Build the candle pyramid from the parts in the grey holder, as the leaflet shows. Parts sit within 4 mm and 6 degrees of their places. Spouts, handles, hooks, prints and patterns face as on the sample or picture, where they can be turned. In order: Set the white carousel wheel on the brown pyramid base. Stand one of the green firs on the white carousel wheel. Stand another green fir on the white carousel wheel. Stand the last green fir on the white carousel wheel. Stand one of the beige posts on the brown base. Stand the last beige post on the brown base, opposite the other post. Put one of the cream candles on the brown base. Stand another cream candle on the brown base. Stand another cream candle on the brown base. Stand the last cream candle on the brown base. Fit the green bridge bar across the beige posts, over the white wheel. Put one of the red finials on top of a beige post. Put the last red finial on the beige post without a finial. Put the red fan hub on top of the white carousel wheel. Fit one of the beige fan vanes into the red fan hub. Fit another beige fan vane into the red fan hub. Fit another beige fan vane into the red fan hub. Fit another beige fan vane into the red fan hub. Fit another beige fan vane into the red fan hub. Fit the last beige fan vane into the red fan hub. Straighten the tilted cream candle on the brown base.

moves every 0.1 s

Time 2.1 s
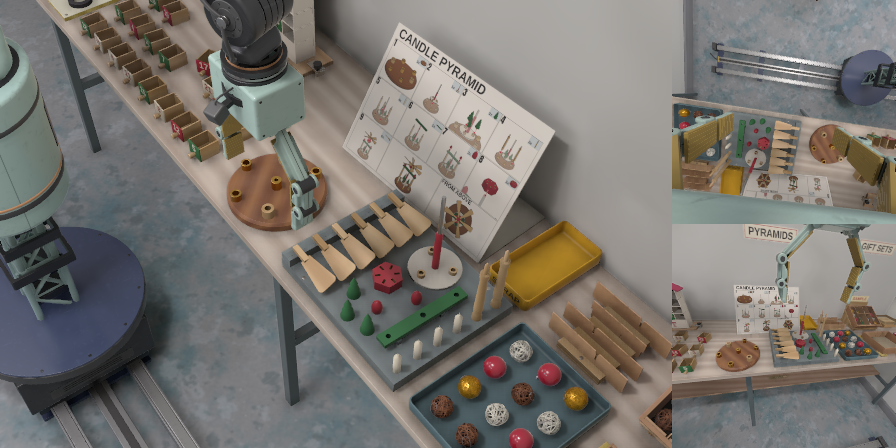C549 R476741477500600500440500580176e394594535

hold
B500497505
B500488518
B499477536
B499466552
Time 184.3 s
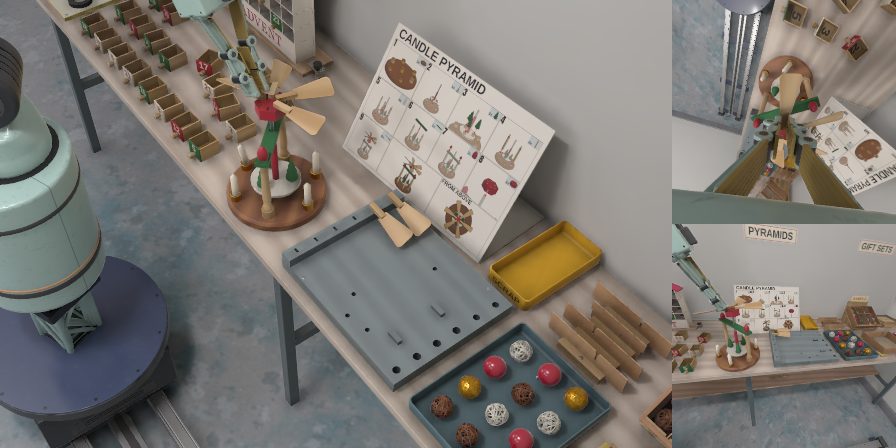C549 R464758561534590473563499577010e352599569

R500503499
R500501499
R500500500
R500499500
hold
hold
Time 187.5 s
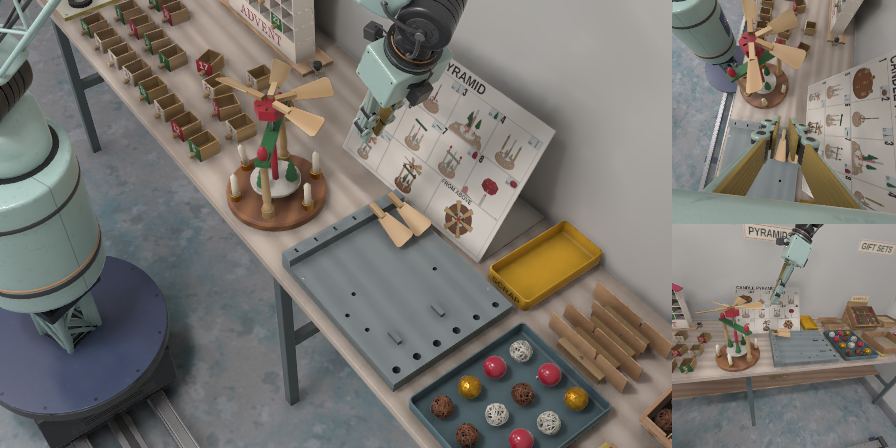C549 R519761531476592532580500560017e436636536

R515560492505502503500
R508564496
R502564498
R500562500
R500556500
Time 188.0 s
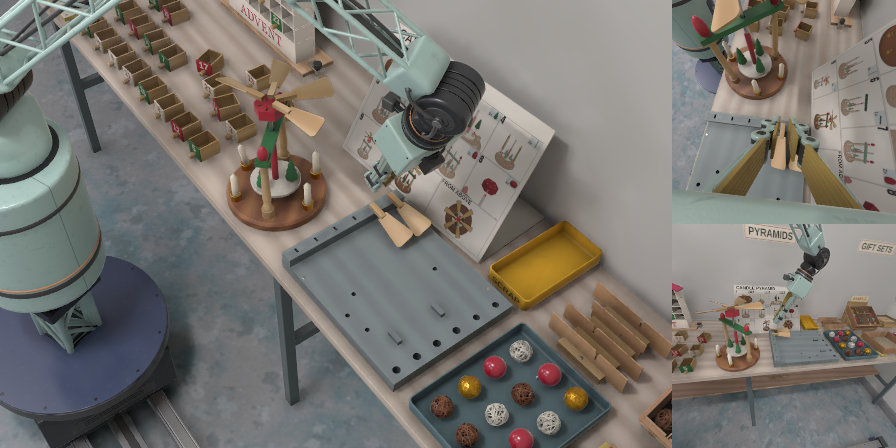C549 R523790529473589537581500558017e452654528

R500543500
R500528500
R500517500
R500511500
hold
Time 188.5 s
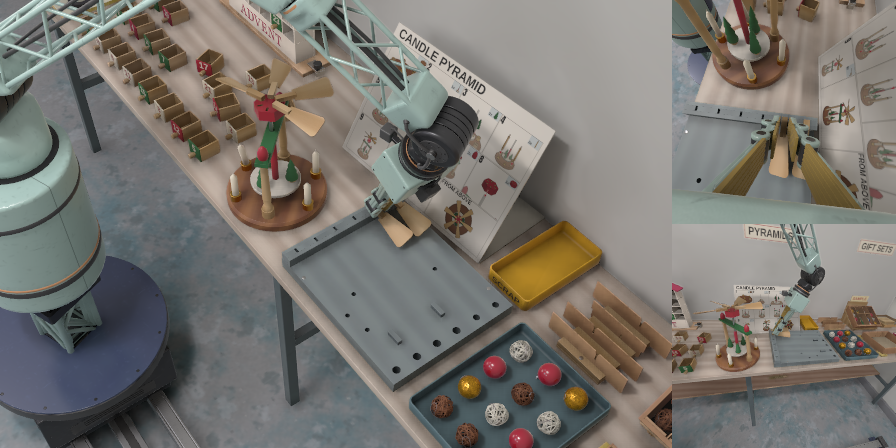C549 R524808529474589537581500558017e457660527

hold
hold
R500500500
hold
hold
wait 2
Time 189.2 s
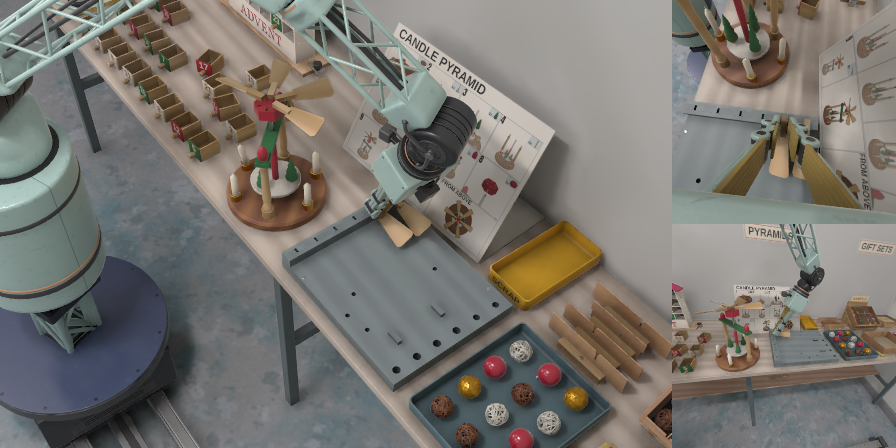C549 R523808529475590536581500558017e456660527

R500500500500500500483
hold
hold
hold
hold
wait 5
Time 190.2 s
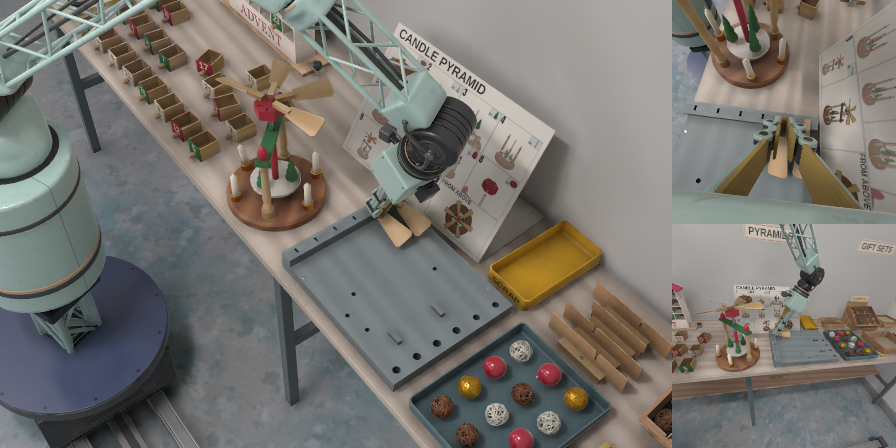C549 R523808529475590536581500558010e456660527

R500492501
R500482501
R500471500
R499465500
R497453501500504500500
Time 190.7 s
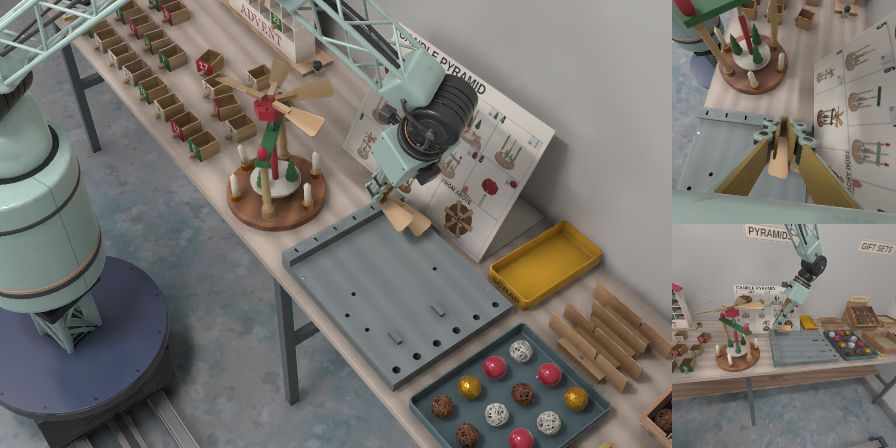C549 R523795530475590536582499558010e452654529

R495444502501508500500
R491437502501513500500
R487439503502516500500
R481439505502518500500
R476442507502518500500
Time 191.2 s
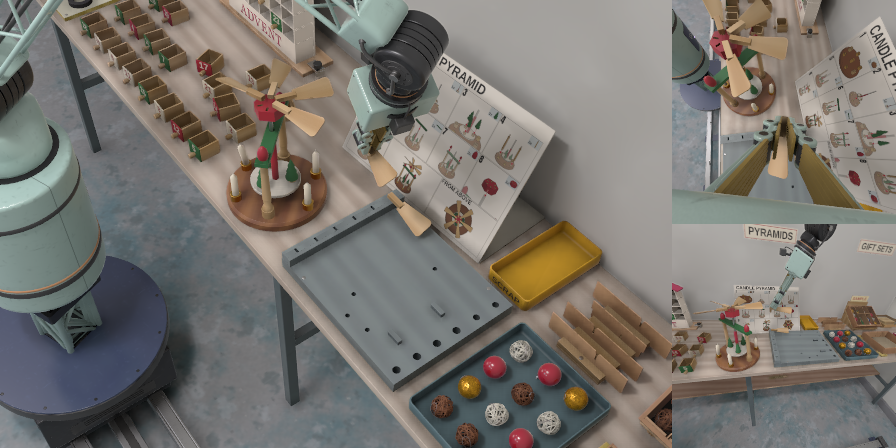C549 R517764531488590541594497533010e432634531

R470445509501518500500
R466451510501517500500
R460458511501516500500
R456466513501516500500
R450476515501516500500
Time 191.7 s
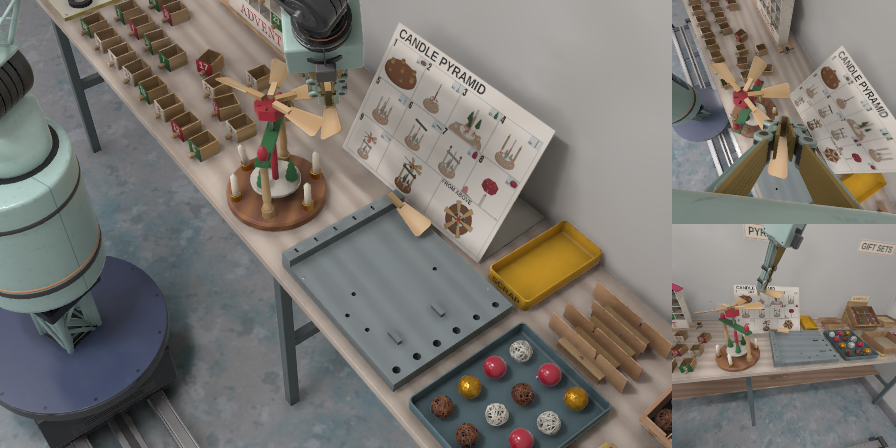C549 R499743537503590544600495505010e399614539

R445485515500516501500
R444499516500513501500
R446512516500509501500
R458523512500504502500
R474528507
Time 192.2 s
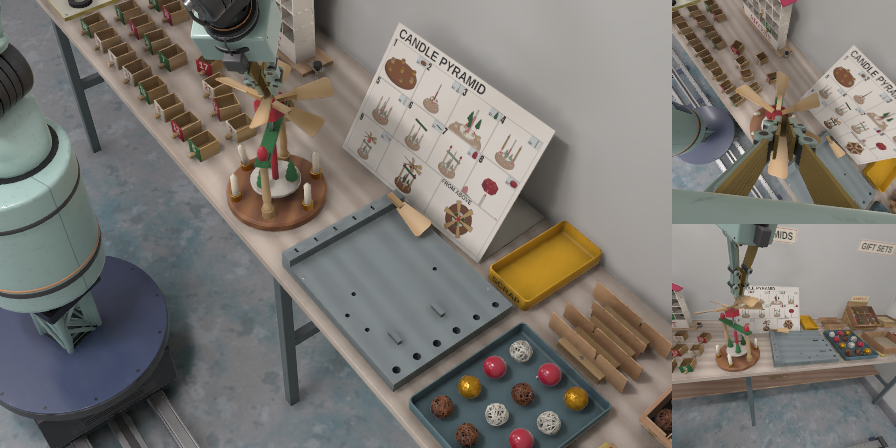C549 R471745544514589543598492483010e371603549

R490525503500499503500
R497518501
R499509500
R500505499
hold
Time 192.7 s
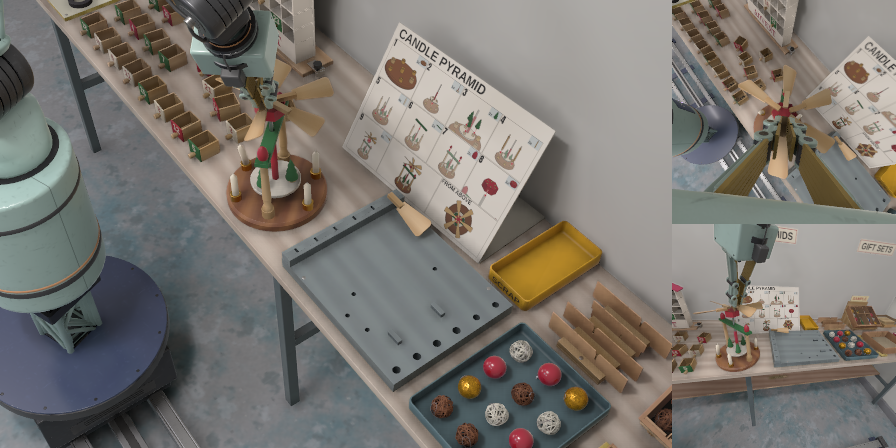C549 R469752545512590543599495484010e375604548

hold
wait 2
R500501500
R499502500
R499503500
R500503500
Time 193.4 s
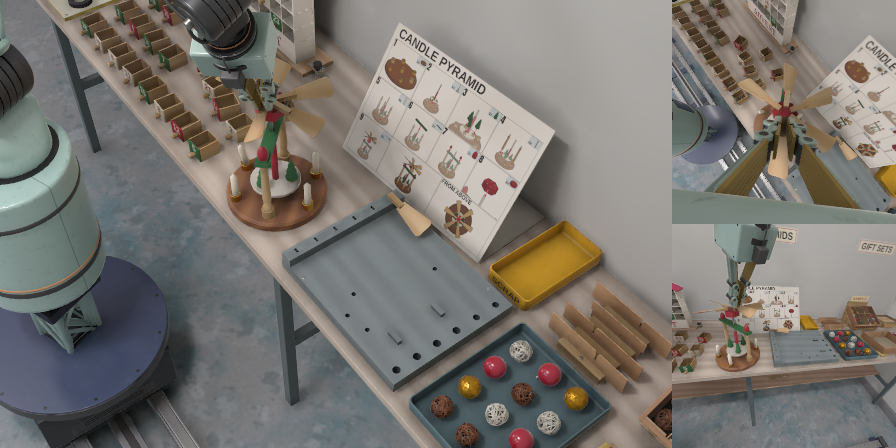C549 R469753545512590543599495484010e375604547

R500503500
R500504501
R500504501
hold
R500502500
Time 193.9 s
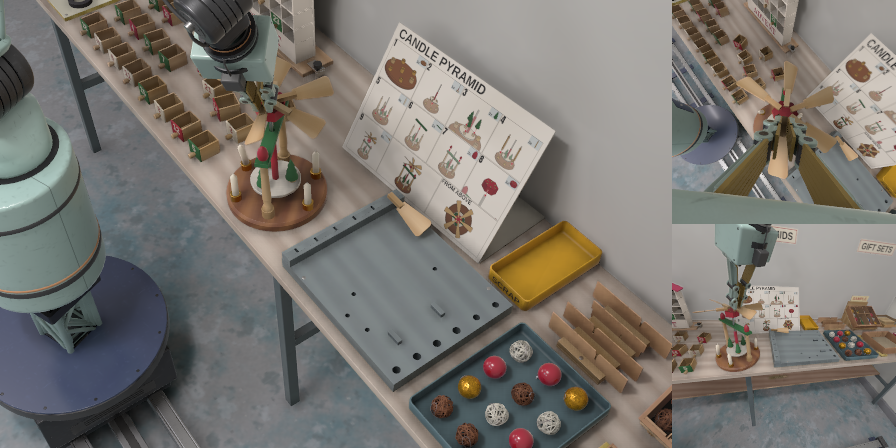C549 R469754545512590543599495484010e376604547

R500501500
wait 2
R500503500
R500505500
R500507500
R500507500
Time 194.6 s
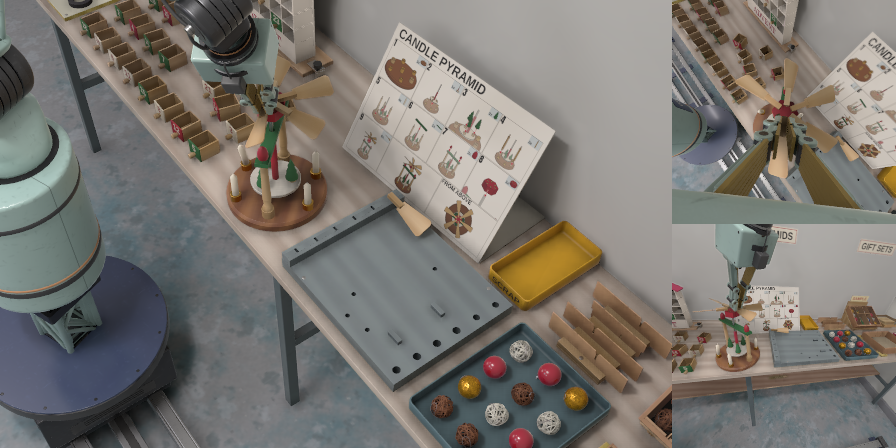C549 R469755545512589543599495484010e377605546

R500507500
R500507501
R500507501
R500508502
hold
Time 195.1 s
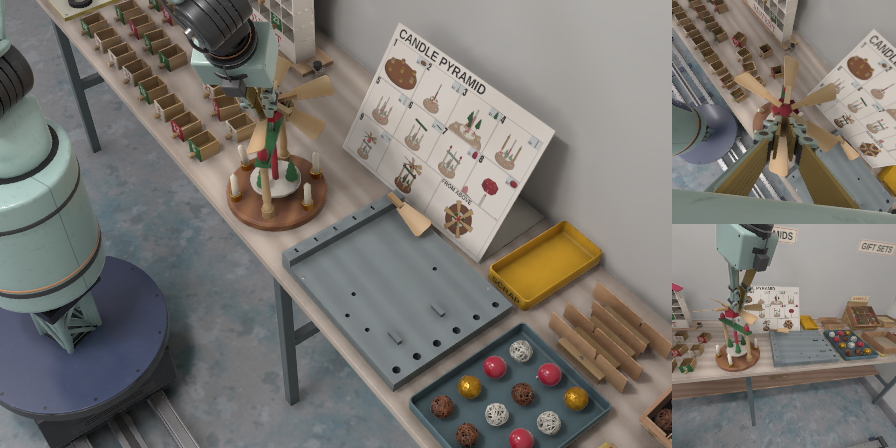C549 R469757544512590543599494484010e377605546

hold
R500506503
R500504503
hold
R500504502
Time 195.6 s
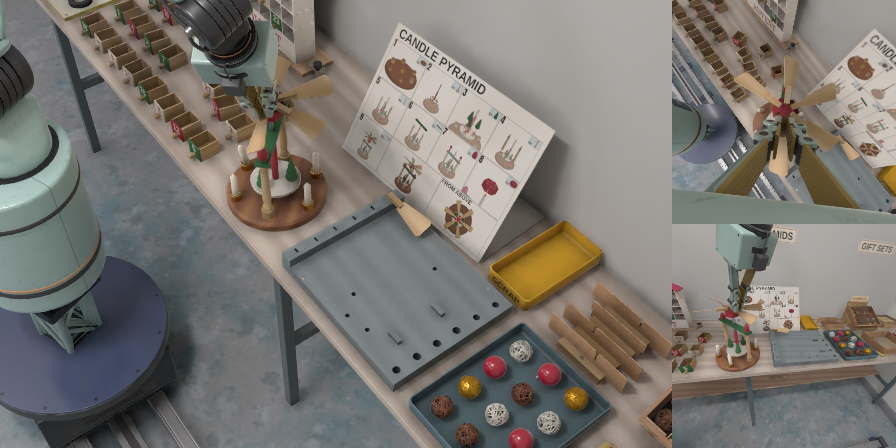C549 R469757544512590542599494484010e377605547

hold
hold
R500500500500500500500
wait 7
R500500500500500500510
R500500500500500500506
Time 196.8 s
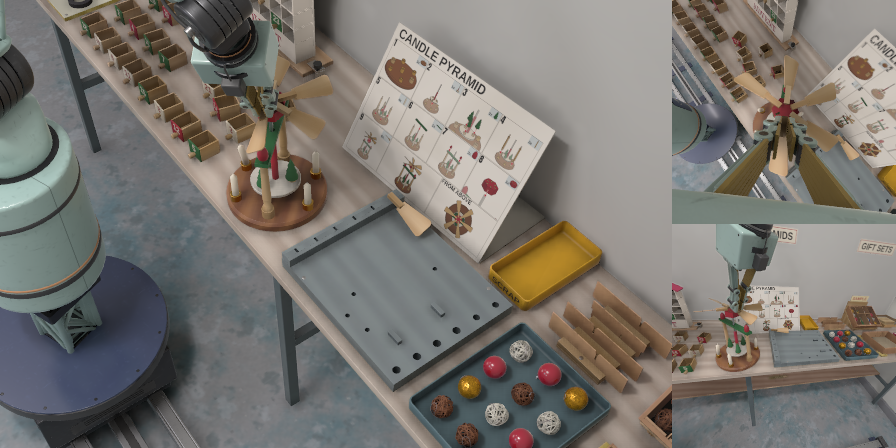C549 R469757544512590542599494484010e377605546

hold
hold
hold
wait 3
R501495505
R502491511
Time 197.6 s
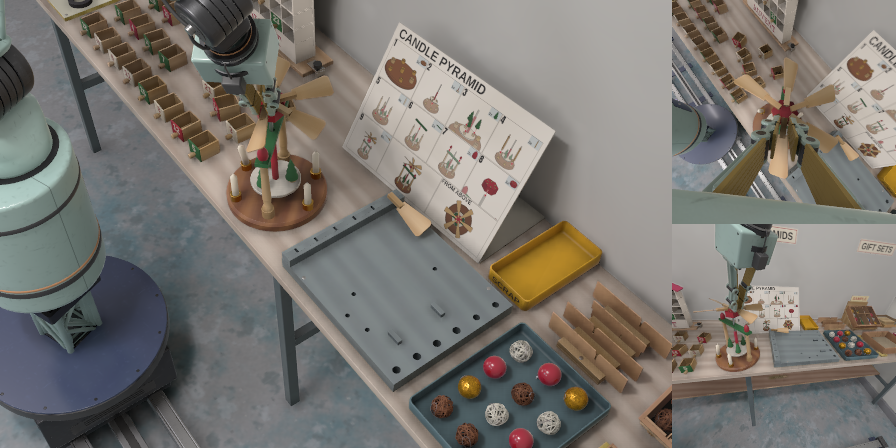C549 R469755546512590542599495484017e376605547

R503493516
R504498517
R503501512501500500500
R501500505
hold
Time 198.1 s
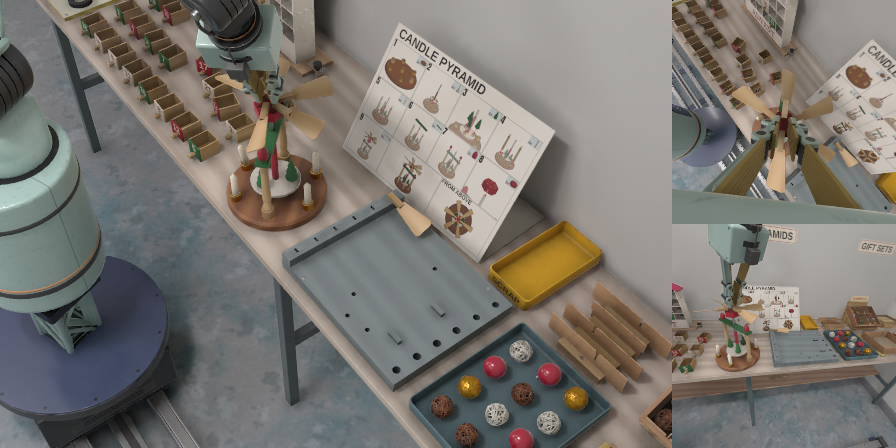C549 R470754551512590542599495484017e375604550

hold
R500500499500500500483
hold
R500500500
hold
hold
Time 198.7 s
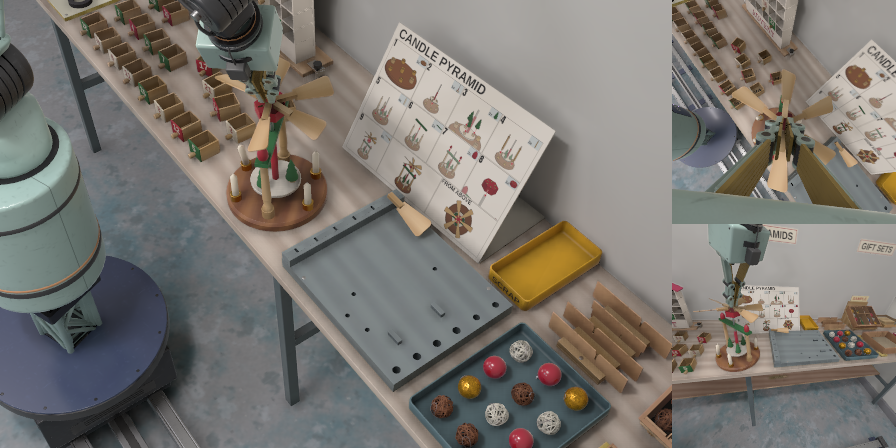C549 R470754551512590542599495484005e375604550

hold
hold
hold
R500504500
R500507500
R500509500
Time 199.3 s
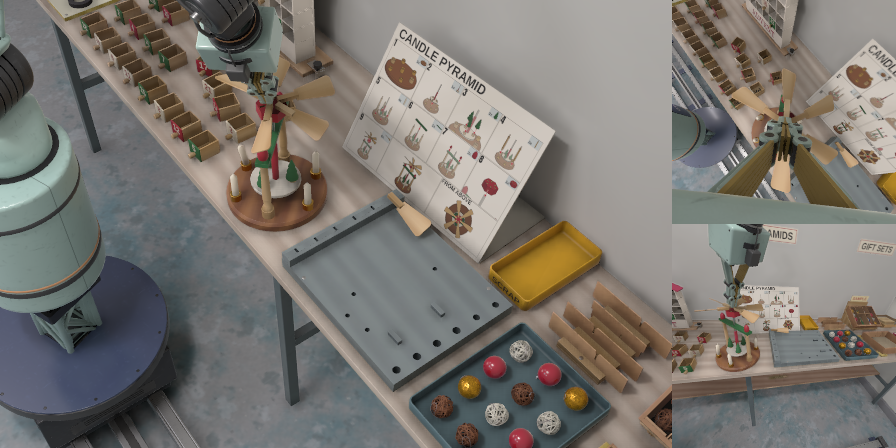C549 R470755551512590542599495484000e376604549

R500510500
R500510500
R500511500
R501515501
R501517502
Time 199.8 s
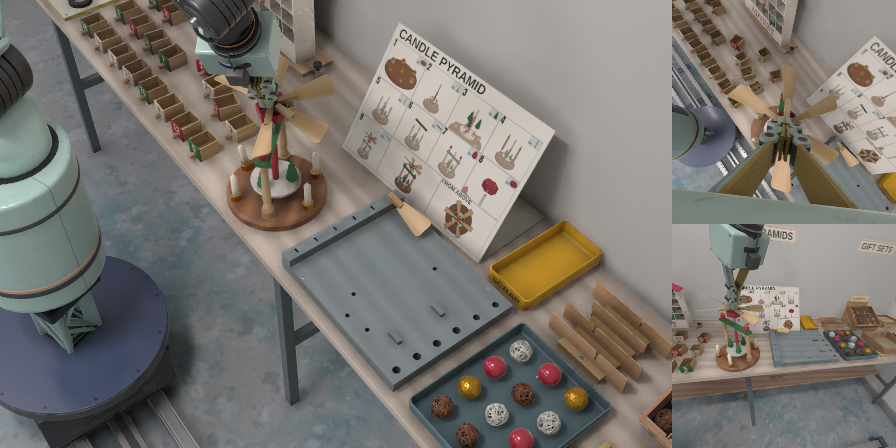C549 R470757551513590542598494484000e377604549

R500517502
R500517503
hold
hold
R501509503
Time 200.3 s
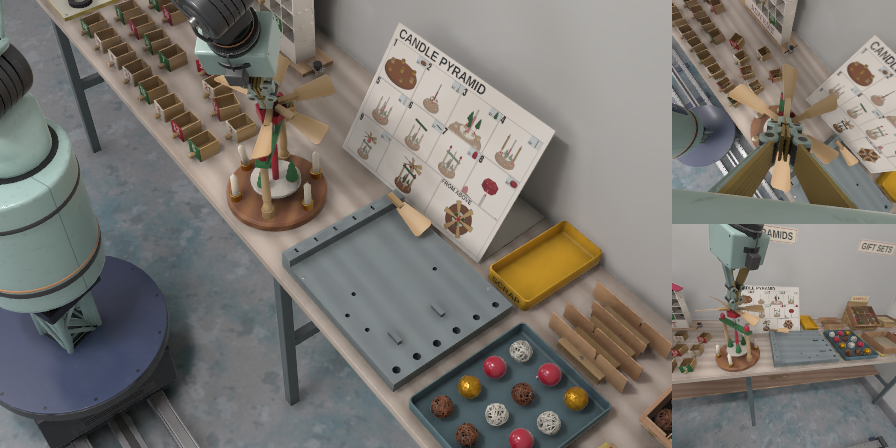C549 R470757550513590541598493484000e377604549

R501502503
R500501503
hold
R500502501
hold
R501500500501500500511
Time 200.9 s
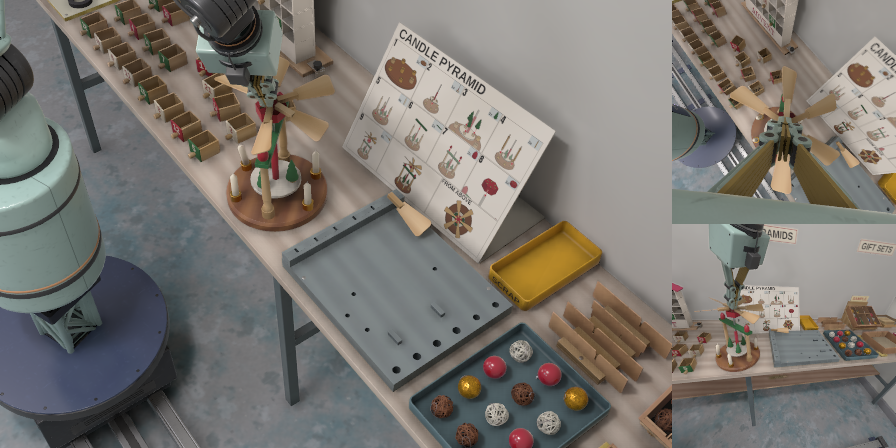C549 R470757551512590542599495484000e377604549

R503491500
R508481498
R524476495500497500500
R540479490500494501500
R553491488500489502500
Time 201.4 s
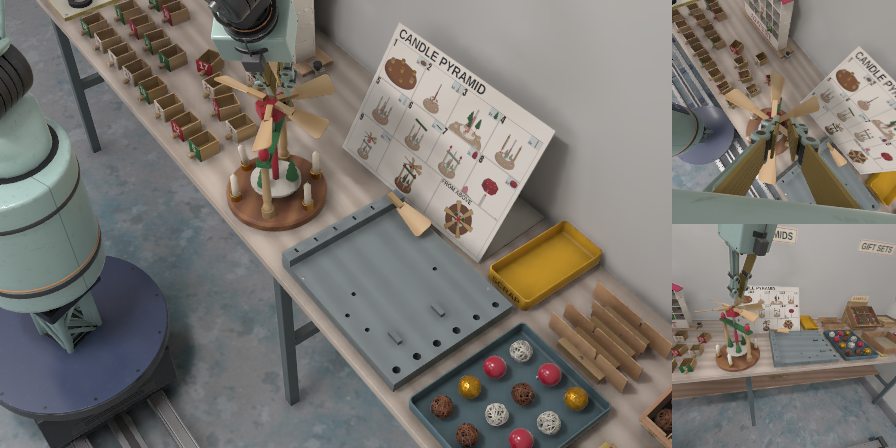C549 R479748549510590543599495488017e380605548

R557502487501485501500
R558515487501484500500
R554522487501483500500
R551528489501484499500
R548534489501484499500
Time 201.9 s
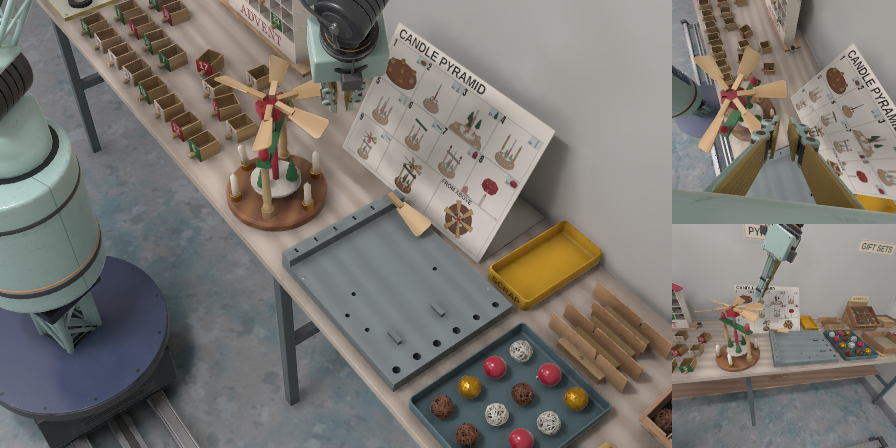C549 R507755543494590544599498517017e414621539

R544539489500484499500
R541546491500483499500
R536552492500482499500
R531559493500482499500
R525562494499484499500
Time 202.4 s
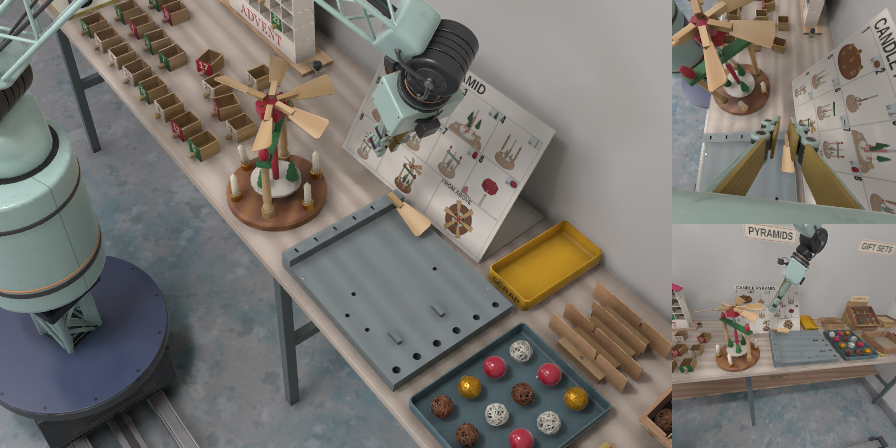C549 R527778538478589540588500548017e446646533

R518564496499488499500
R511561498499493499500
R506549498499497498500
R503535499
R501521499
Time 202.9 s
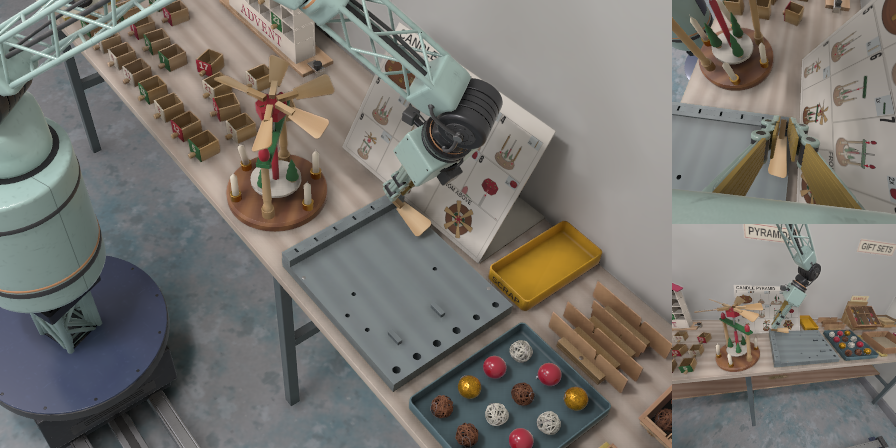C549 R533805537473589537581500559017e461664532

R500514500
R500506500
hold
R500500500
hold
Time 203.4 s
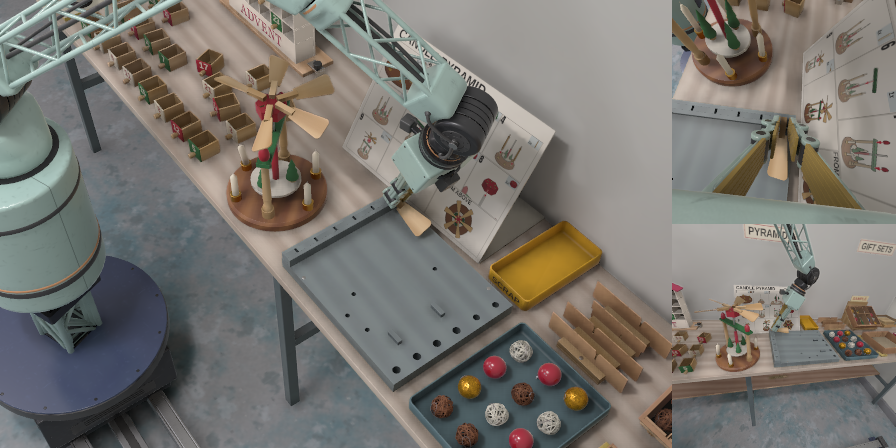C549 R533809537474590536581500558017e462665531

R500501500500500500483
R499500499
hold
R499500499
hold
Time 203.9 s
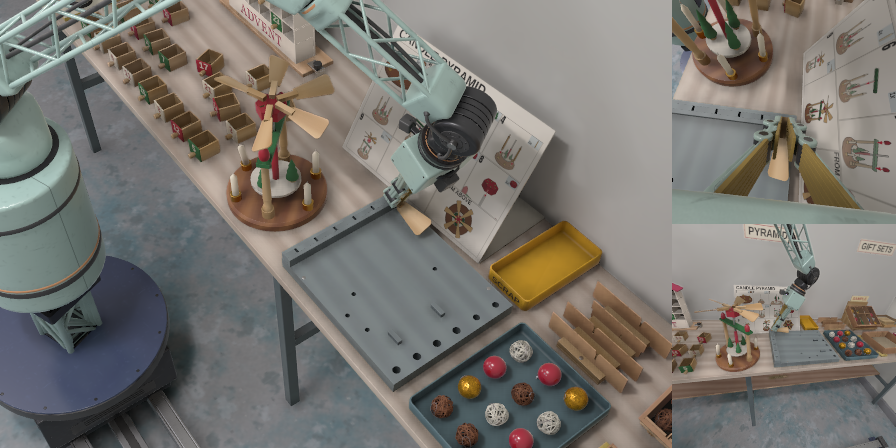C549 R533809537474590536581500558010e462665531

hold
hold
hold
R500491500
R500482500
R499471500
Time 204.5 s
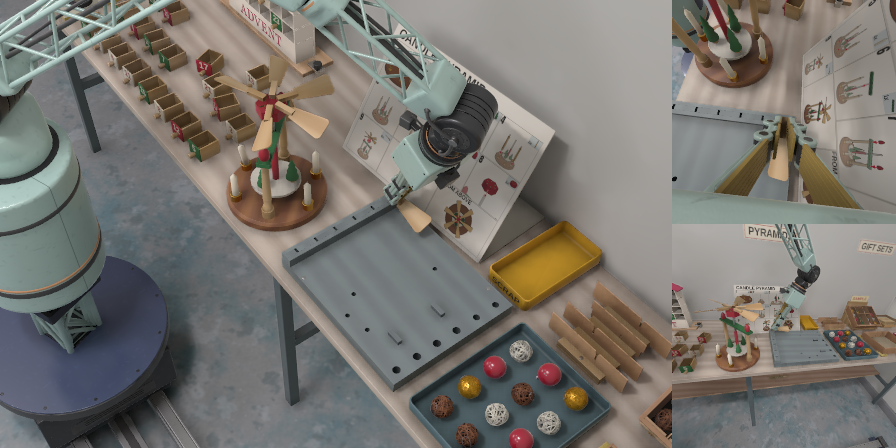C549 R533806537474590536581500558010e460663532

R498466500500501500500
R497453500500507500500
R494445501501515500500
R489440503501524500500
R486443504502530500500
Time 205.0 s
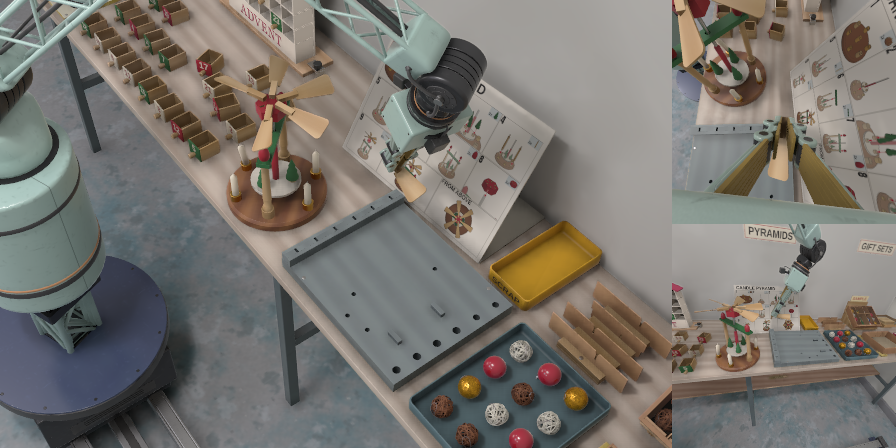C549 R531784537481590539589499545010e446646533

R482448504502531500500
R479453504501531500500
R476458506501529500500
R473462506501528500500
R470465506501527501500
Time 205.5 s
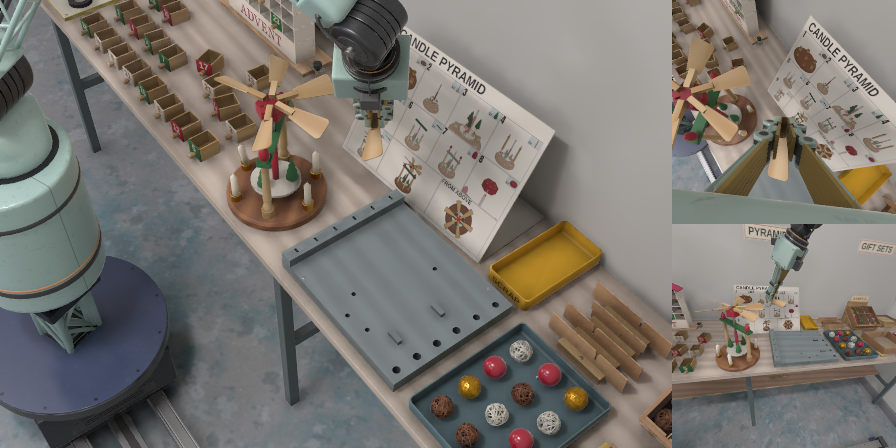C549 R519757540509589544599497485010e415622537

R466470507500527501500
R464475507500526501500
R462478508500526501500
R460482508500526501500
R457486509499526501500
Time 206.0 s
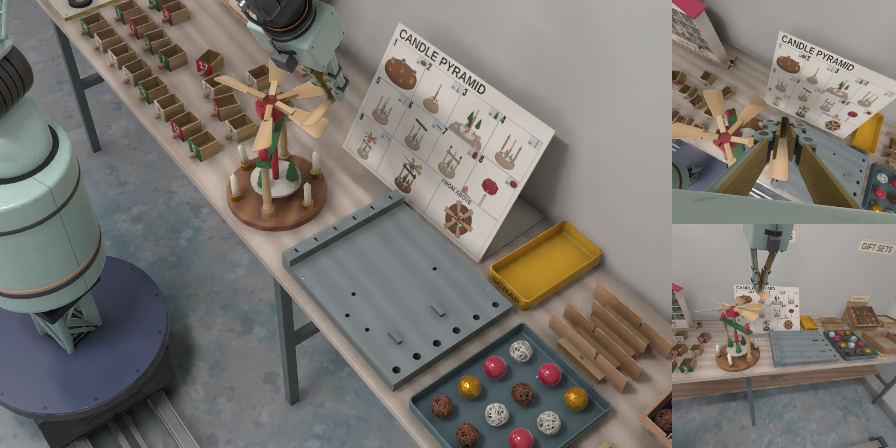C549 R499745543530589536580497440010e381606548

R454492509499527501500
R451496510499528501500
R448502511500526501500
R445509512500519502500
R450516511500511502500
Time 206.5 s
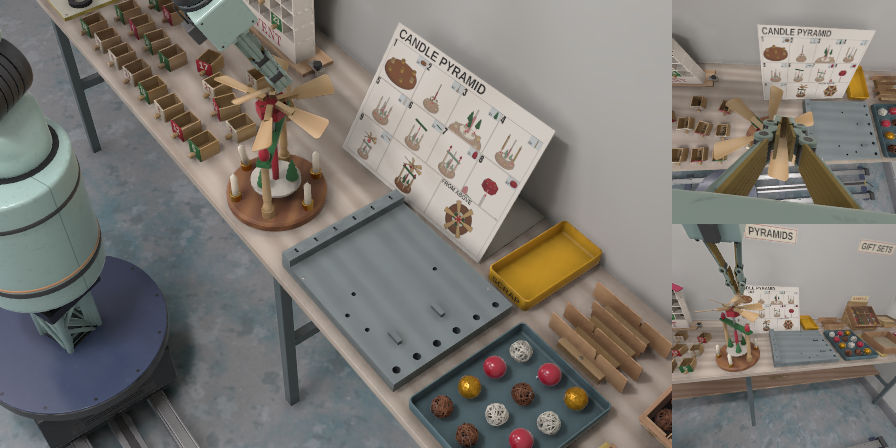C549 R473744548544588518544497410010e346598562

R463521508
R479522505500500503500
R492517502
R499511501
R500506500
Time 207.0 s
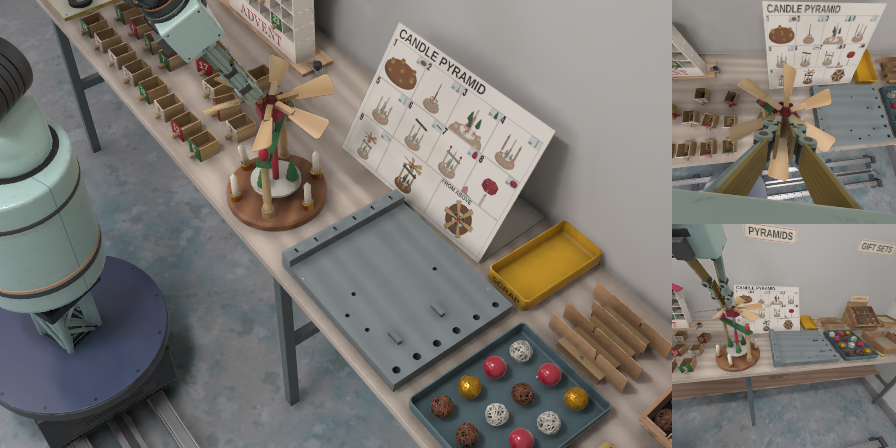C549 R462753551543589516540497409010e343598563

R501503500
R500501500
hold
hold
hold
R502499500
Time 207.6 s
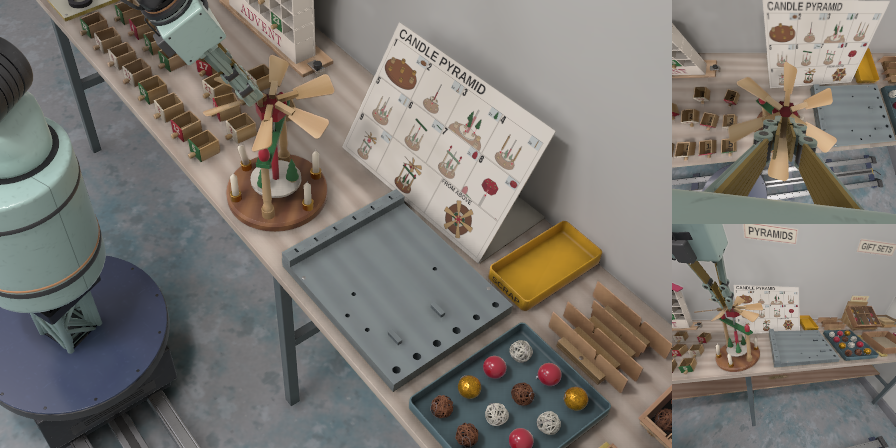C549 R462754551543589516541497409010e344598563

R503498500
hold
hold
hold
hold
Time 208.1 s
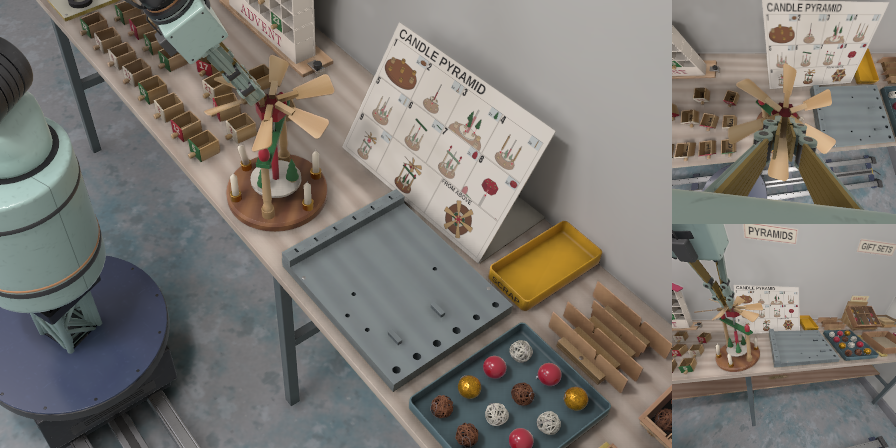C549 R463753551543589516541497409010e344598563

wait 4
R500501500
R500502500
R500502500
R500502500
R500503500
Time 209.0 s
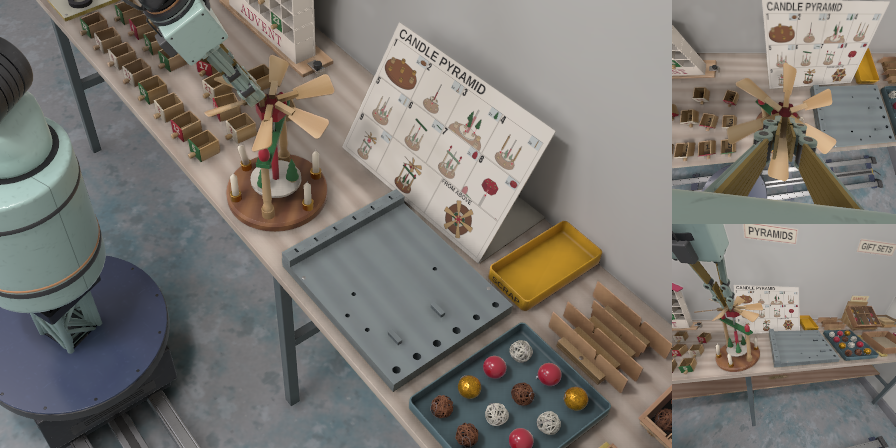C549 R463754551543589516541497409010e344598563

R500504500
R500504500
R500504500
hold
hold
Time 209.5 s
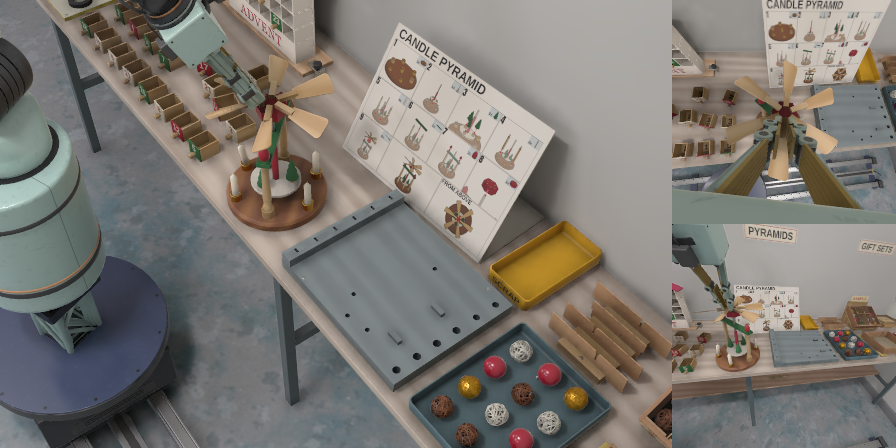C549 R463755551543589517541497409010e346598562

hold
R500503501
R500505501
R500507500
R500508499
R501508500
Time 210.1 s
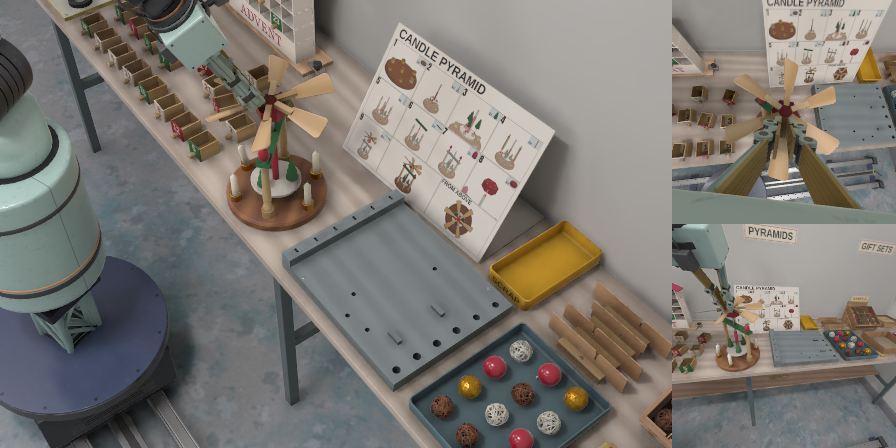C549 R463757551543589517541497409010e347598562

R501507500
R500505500
R500505500
hold
hold
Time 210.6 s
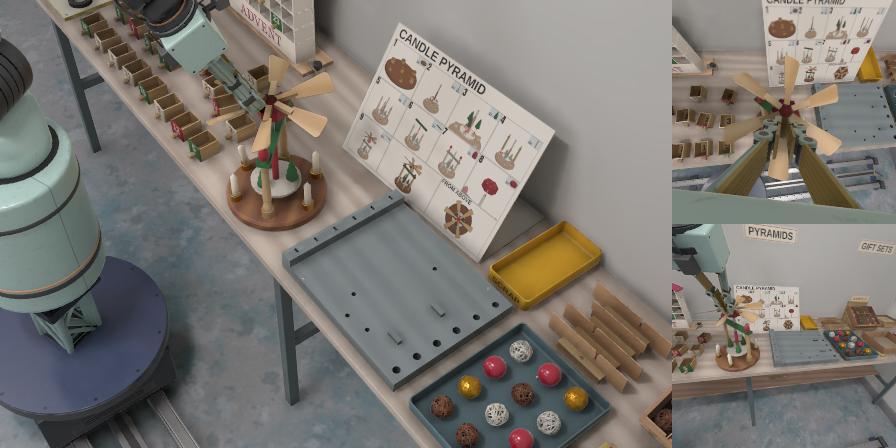C549 R463759551543589517541497409010e349599561

R500502500
R500500500
hold
hold
hold
R500500500500500500510
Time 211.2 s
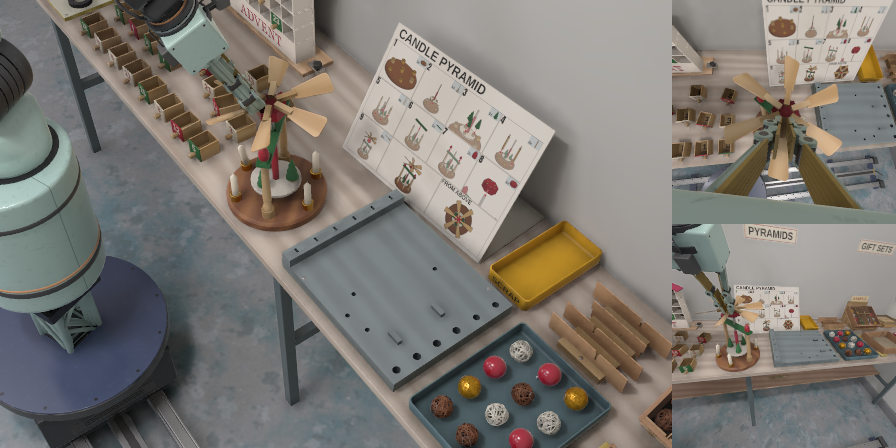C549 R463759551543589516541497409010e349599561

R500500500500500500506
hold
hold
hold
hold
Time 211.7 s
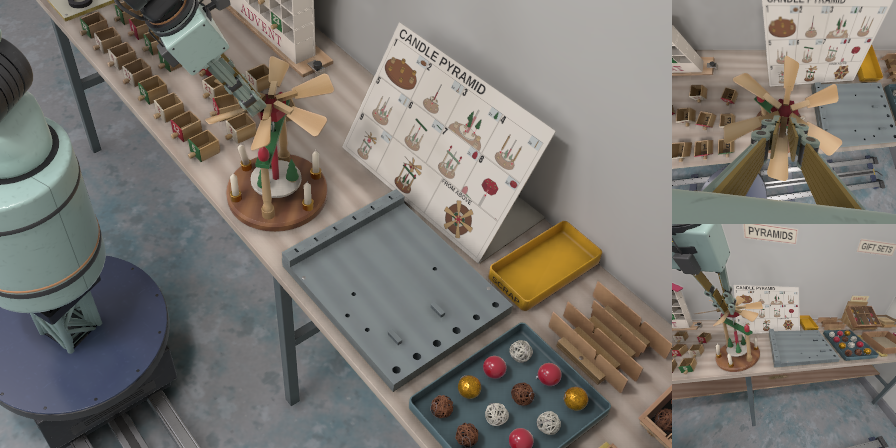C549 R463759551543589516541497409017e349599561

hold
hold
R501495501
R501488501
R500481501498495504500
R501478500497491508500
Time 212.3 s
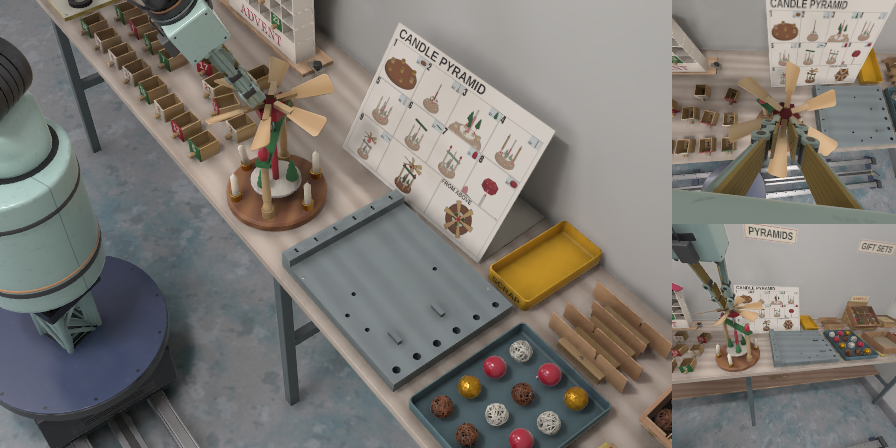C549 R463753551539590517545497411017e346598563

R504478501495487511500
R506478502493483514500
R511485504490480516500
R515501505488479517500
R517516507488479515500
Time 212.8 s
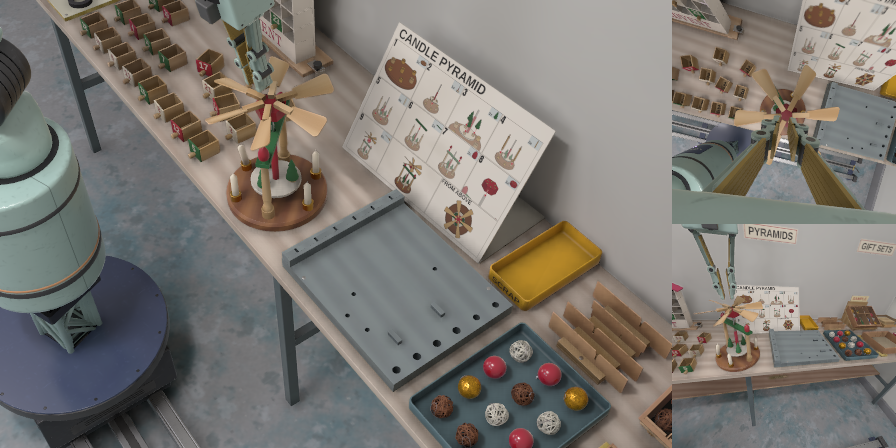C549 R468747553510599508571498430017e357600562

R516525507489482512500
R511524505492488508500
R506518503497494503500
R501510501
R499506500
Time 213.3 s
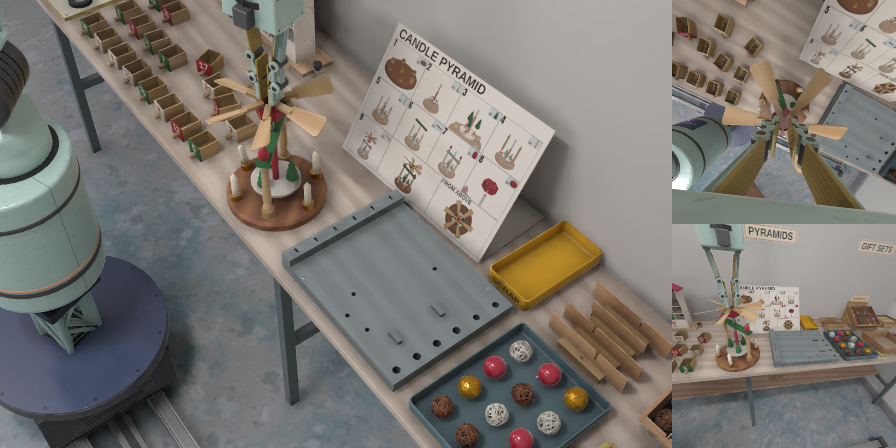C549 R472757555500600500581500441017e376603563

R500505500500500499500
R500505499
R500507500
R500509500
R500510500
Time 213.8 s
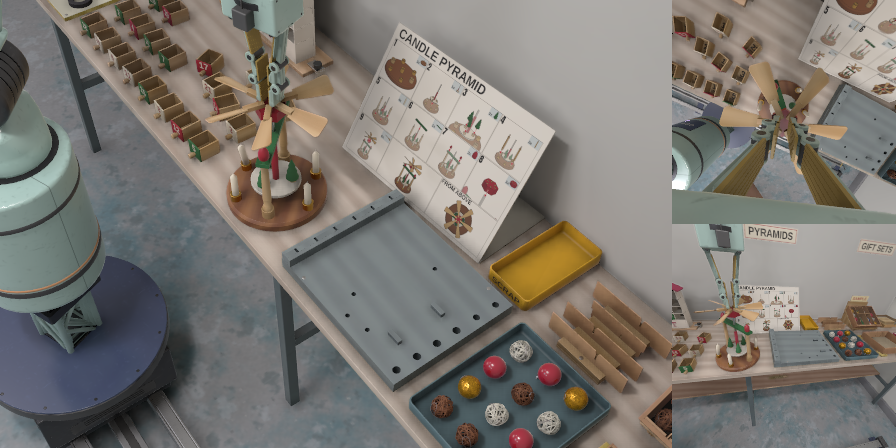C549 R472757555500600500581500442016e376603563

R499510500
R499509500500502500500
R498506500500504500500
R498504499500504501500
hold
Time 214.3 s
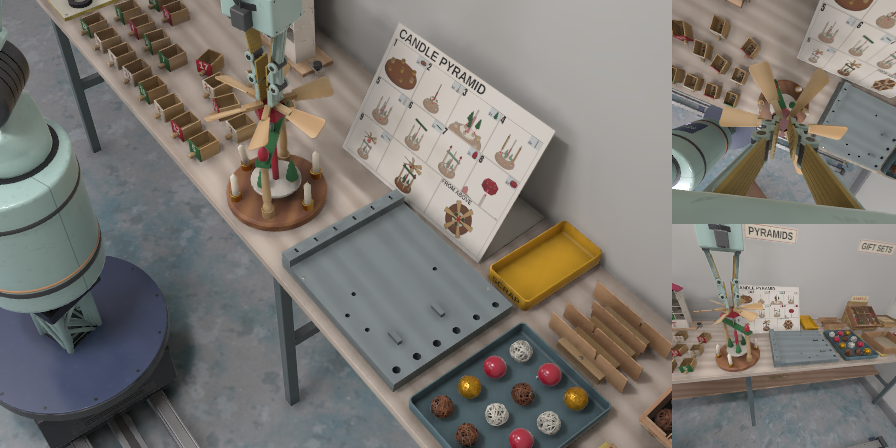C549 R472757555500600500579500438016e376603563

R499502500500501500500
R499498500
R500496500
hold
hold
